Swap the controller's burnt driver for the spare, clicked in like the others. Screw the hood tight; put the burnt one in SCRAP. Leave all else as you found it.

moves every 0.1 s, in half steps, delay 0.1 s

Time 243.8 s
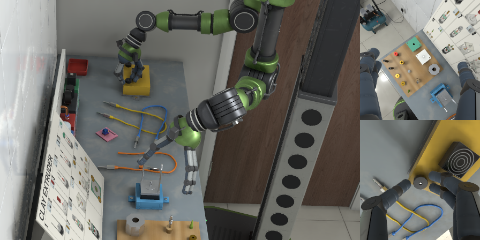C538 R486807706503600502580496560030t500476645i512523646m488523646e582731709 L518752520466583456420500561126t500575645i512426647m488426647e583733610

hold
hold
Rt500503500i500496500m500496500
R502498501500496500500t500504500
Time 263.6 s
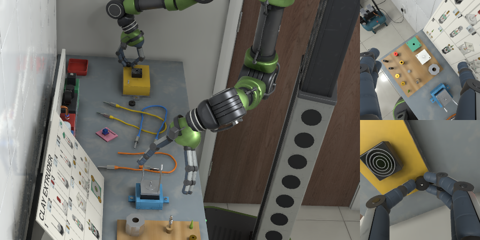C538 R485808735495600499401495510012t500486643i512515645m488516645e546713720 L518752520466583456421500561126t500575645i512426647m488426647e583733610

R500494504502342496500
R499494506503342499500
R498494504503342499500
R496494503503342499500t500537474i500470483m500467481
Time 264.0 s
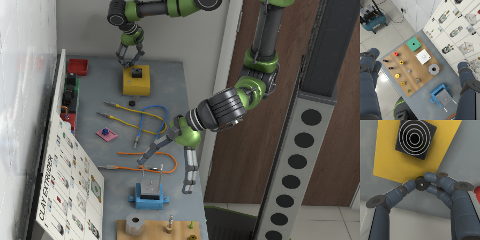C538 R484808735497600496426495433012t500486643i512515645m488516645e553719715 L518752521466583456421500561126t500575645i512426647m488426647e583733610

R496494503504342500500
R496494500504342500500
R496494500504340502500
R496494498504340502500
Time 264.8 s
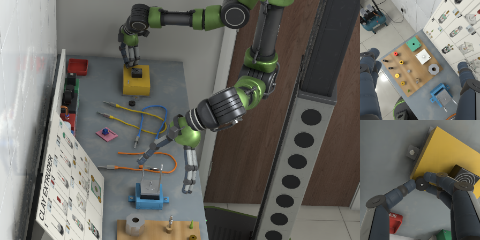C538 R483808736505600498577495436012t500486643i512514644m488516645e577730712 L518752521466583455420500561126t500575645i512426647m488426647e583733610

R502494496502424505500
hold
hold
hold
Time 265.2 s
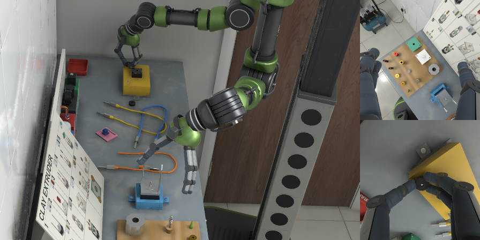C538 R483808735503600499590497457012t500486643i512514644m488516645e580731712 L518752520466583456420500561126t500575645i512426647m488426647e583733610

hold
hold
R504492497500502500500t500531481i500475488m500472486
R504490497500510500500t500513494i500490496m500489496
R504486497500532500500t500499500i500501500m500501500
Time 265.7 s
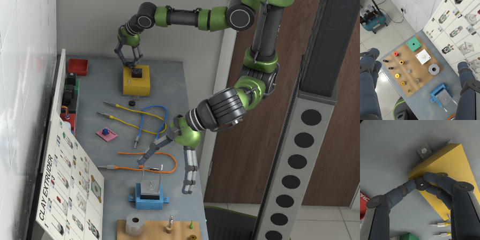C538 R483808735504600499590496457013t500485643i512514645m488516645e580731712 L518752521466583456420500561126t500575645i512426647m488426647e583733610

R503484499499558502500t500499500i500502500m500502500
R502482501499594502500t500499500i500503500m500503500
R502486501499624502500t500499499i500503500m500503500
R504492502502644501500i500502500m500502500
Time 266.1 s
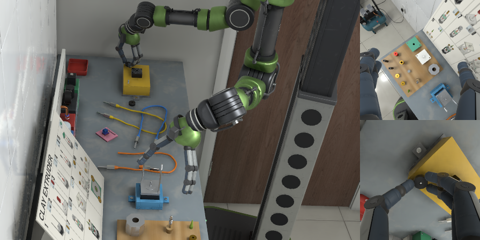C538 R484806735503600497572496431018t500482644i512517645m488518645e577730711 L518752520466583456420500561126t500575645i512426647m488426647e583733610

R501496503503654499500
R500496504504656500500
R503496504503658499500
R505496503503658499500t500499500i500502500m500501500
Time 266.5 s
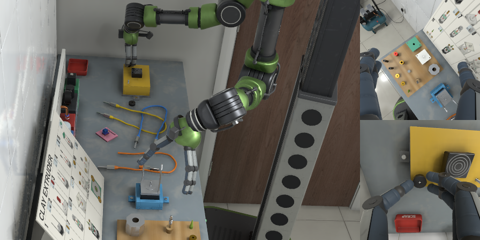C538 R484805735500600496500496400021t500481643i512518645m488519645e565726712 L518753520466583456420500561126t500575645i512426647m488426647e583733610

R506496501503658499500t500497502i500503501m500502501
R506496501501656498500t500496502i500504501m500503501
R506496501501656498500t500496502
R505498498499656497500i500502501
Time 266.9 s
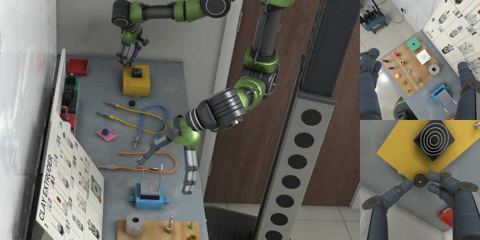C538 R484805735496600497419496441027t500477645i512522646m488522646e552718715 L518752520466583456420500561126t500575645i512426647m488426647e583733610

R505498498499656497500
R504498497499658497500m500501500
R503496499499658497500
R504496497499658497500
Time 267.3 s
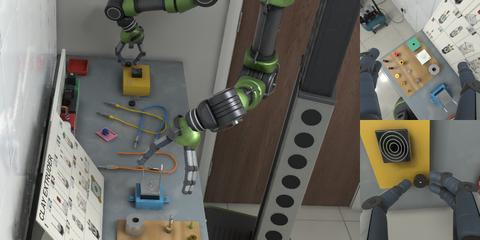C538 R484806735496600501402496520029t500476645i512523646m488523646e546714720 L518752520466583456420500561126t500575645i512426647m488426647e583733610

R504496497498656499500
R504498497498656499500
R501498498498656499500t500499500
R501498498498658499500
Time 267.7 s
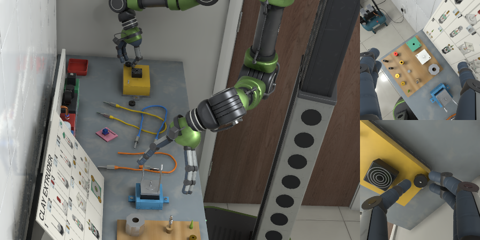C538 R484805735498600504449496586029t500476645i512523647m488523646e553718723 L518752520466583456420500561126t500575645i512426647m488426647e583733610

R501498498497658501500
R501500498497658501500
R501504498499654502500
R500508500499636502500
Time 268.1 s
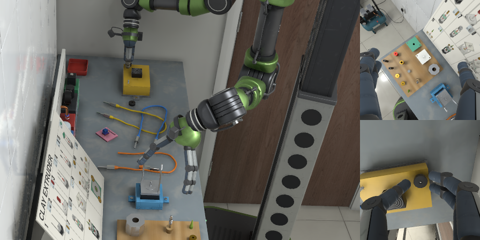C538 R483806735501600504530496595030t500475645i512523647m488523646e566725721 L518752520466583456420500561126t500575645i512426647m488426647e583733610

R503512499499612502500
R502510501498574504500
hold
hold
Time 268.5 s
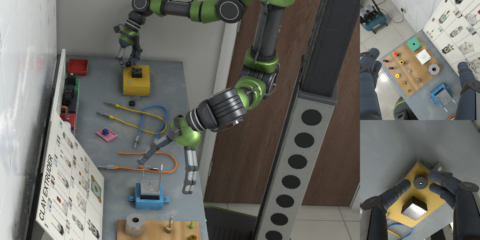C538 R483807735502600502570497571030t500475645i512523647m488523646e574728718 L518752520466583456420500561126t500575645i512426647m488426647e583733610

hold
hold
R503498499
Rt500504500i500496500m500497500
R503498499501498498500i500495500m500496500
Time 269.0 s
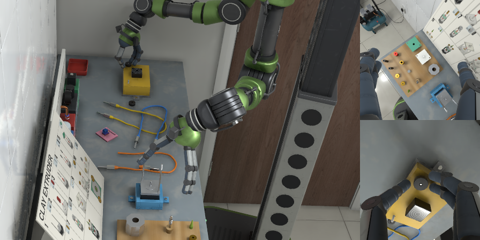C538 R483807735502600502573497568027t500477645i512521647m488522646e574728718 L518752520466583456420500561126t500575645i512426647m488426647e583733610

Rt500504500
R502496501501494498500t500504500i500495500m500496500
R502496501501486498500t500504500m500496500
R503496499500464500500t500500501i500499500m500501500
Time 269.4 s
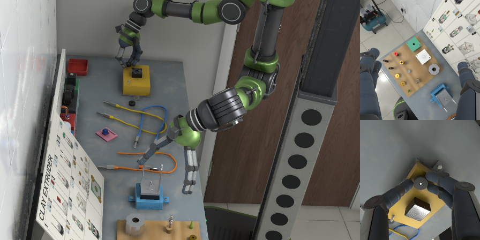C538 R483807735503600503570496572019t500481645i512517647m488517646e573728718 L518752520466583456420500561126t500575645i512426647m488426647e583733610

R503498499500440500500t500517493i500487495m500488496
R504498497500406500500t500532481i500474487m500475488
R504498497500378500500t500533480i500474487m500475488
R504496497498358499500t500529483i500475488m500478490
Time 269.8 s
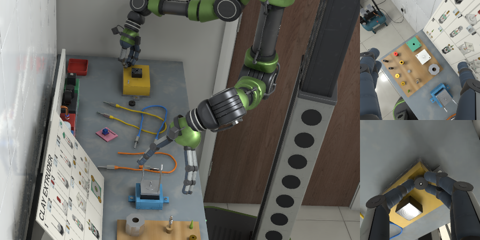C538 R484808734501600505537495593013t500485644i512515646m488515645e567726720 L518752520466583456420500561126t500575645i512426647m488426647e583733610

R504494500498348499500t500531482i500472487m500476489
R504494500498344499500t500534478i500469484m500472486
R506494501498344499500
R505494503499342497500
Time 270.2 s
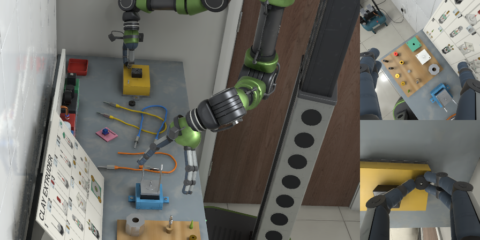C538 R484807734497600504458495591013t500485643i512515646m488514645e555719723 L518752520466583456420500561126t500575645i512426647m488426647e583733610

R504494502499342497500t500534479
R504494502499342497500
R504494502499342497500t500533479i500470484m500474487
R503494504501342498500
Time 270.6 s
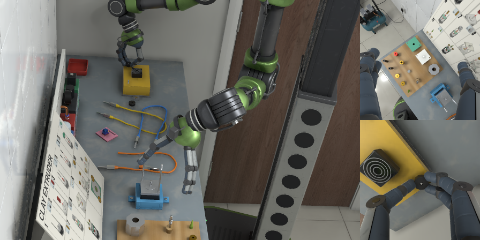C538 R484807735495600500402495520013t500485643i512515646m488514645e547714721 L518752521466583456421500561126t500575645i512426647m488426647e583733610

R503494504501342498500
R501494503503342499500t500532480i500470485
R501494503503342499500
R501494503503342499500
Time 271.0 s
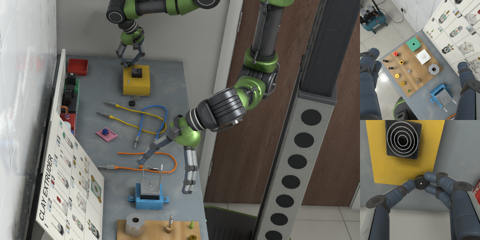C538 R484807735496600496419494441013t500485643i512515646m488514645e551717716 L518752521466583456420500561126t500575645i512426647m488426647e583733610

R499494502504342500500
R500494500504342500500
R500494500504342500500
R500494500504342502500
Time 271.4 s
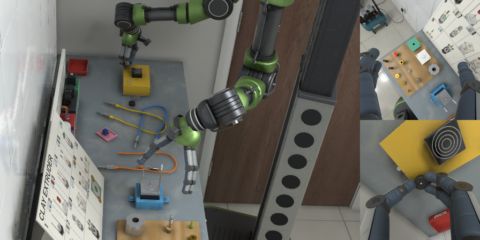C538 R484807736500600494479495402013t500485644i512515646m488514645e562724712 L518752521466583456420500561126t500575645i512426647m488426647e583733610

R500494500504342502500
R501494498503344504500
R501494498503348504500
R501496498503364504500
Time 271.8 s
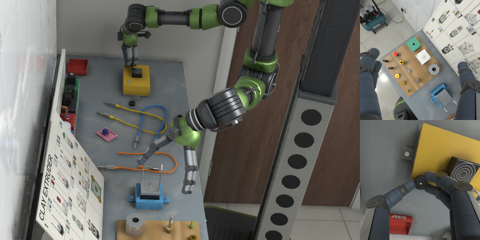C538 R483807735504600495557494418013t500484644i512514646m488514645e575729712 L518752521466583456420500561126t500575645i512426647m488426647e583733610

R501496498502388505500
R503496499502424505500
hold
hold
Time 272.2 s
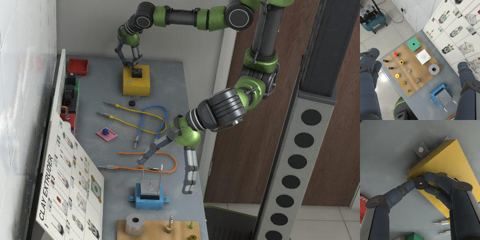C538 R483807735504600498589495455013t500484644i512514646m488514645e579730712 L518752520466583456420500561126t500575645i512426647m488426647e583733610

R502496501
hold
R502496501499498502500
hold
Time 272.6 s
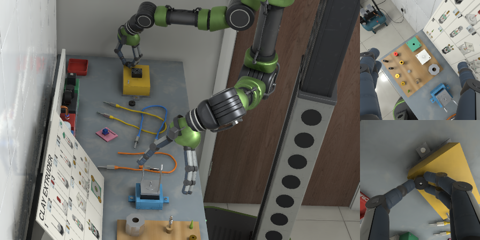C538 R483807735504600499591496458013t500484644i512514646m488514645e580731712 L518753520466583456420500561126t500575645i512426647m488426647e583733610

hold
hold
R502494501499504502500t500527486i500476489m500480491
R504492502500512500500t500511496i500490497m500492497
R504488502500534500500t500499500i500501500m500501500
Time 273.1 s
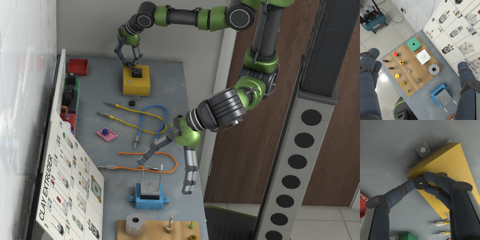C538 R483807735504600498591496458013t500484644i512515646m488514645e580731712 L518753520466583456420500561126t500575645i512426647m488426647e583733610

R503484504502560501500t500498500i500502500m500502500
R503484504501594503500t500498500i500503500m500502500
R503486504501624503500t500498499i500504499m500503499
R503492504502642501500i500503500
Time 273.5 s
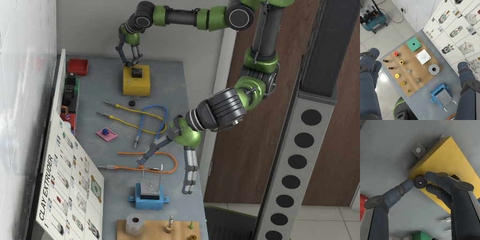C538 R484805735503600496566495425020t500480644i512517646m488517645e577730712 L518752520466583456420500561126t500575645i512426647m488426647e583733610

R501494503502652501500t500498499m500502500
R501496503502656501500t500499501i500504501m500503501
R501496503502658501500t500498501m500503501
R504496502503658499500m500503501
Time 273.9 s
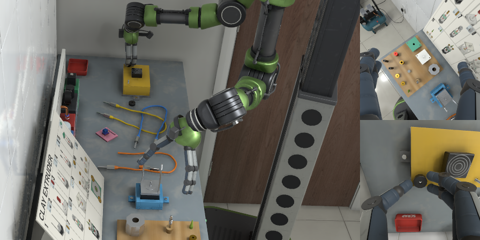C538 R484805735500600495501495400024t500478644i512520646m488520645e566726712 L518753520466583456420500561126t500575645i512426647m488426647e583733610

R506496501501658498500t500498501i500502500m500503501
R507496499501658498500
R507498499501656498500
R505498498499656497500
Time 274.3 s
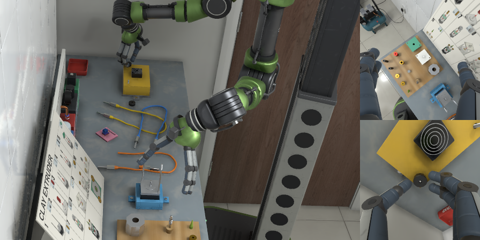C538 R484805735495600497419495441029t500476645i512523647m488523646e553719715 L518752520466583456420500561126t500575645i512426647m488426647e583733610

R505498498499656497500t500499500
R504496497499656497500
R503496499499658497500
R503498499499658497500
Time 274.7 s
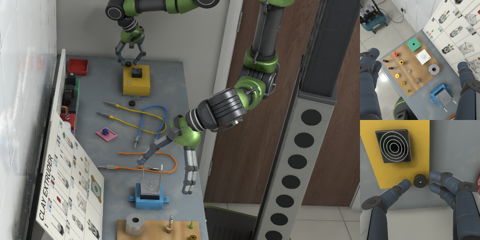C538 R484805735495600501401495509030t500476645i512523647m488523646e547715720 L518752520466583456420500561126t500575645i512426647m488426647e583733610

R503498499498658499500
R502498496498656499500
R502498496498656499500
R501498498497656501500
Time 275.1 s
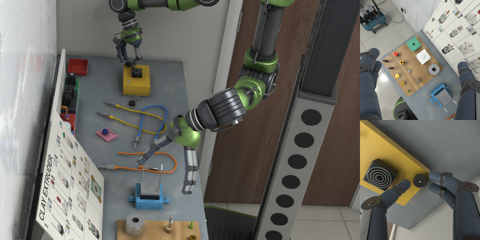C538 R484805734498600505449495586030t500475645i512523647m488523646e553718723 L518752520466583456420500561126t500575645i512426647m488426647e583733610

R501498498497658501500
R501500498497658501500
R501504498497654501500
R502508501497636501500
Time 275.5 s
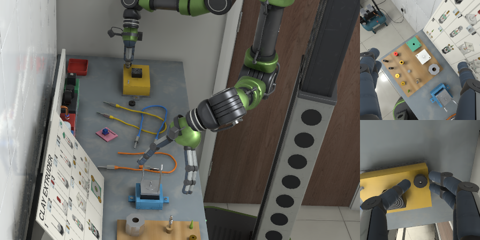C538 R483805735501600505520495598030t500475645i512523647m488523646e566725721 L518752520466583456420500561126t500575645i512426647m488426647e583733610

R502512501499612502500
R502510501499574502500
hold
hold
